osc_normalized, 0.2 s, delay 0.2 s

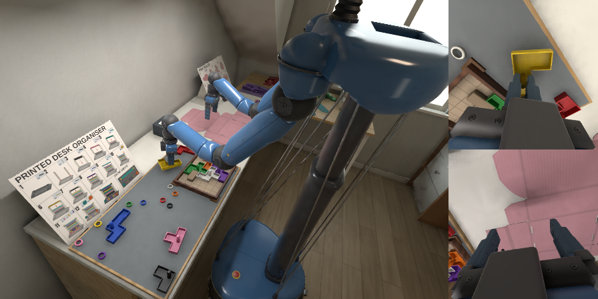R 551 -352 139, 0 0 -100, 0 -100 0, 94. L 562 69 66, 0 0 -100, 64 -77 0, 13. Base. Camera 51 830 869, 24 -75 -61, -91 -39 12

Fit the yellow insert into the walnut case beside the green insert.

[0.000, 0.000, 0.000, 0.000, 0.000, 0.000, -1.00, -0.189, 0.082, 0.040, -0.006, -0.002, -0.364, 1.00, 0.000, 0.000, 0.000]
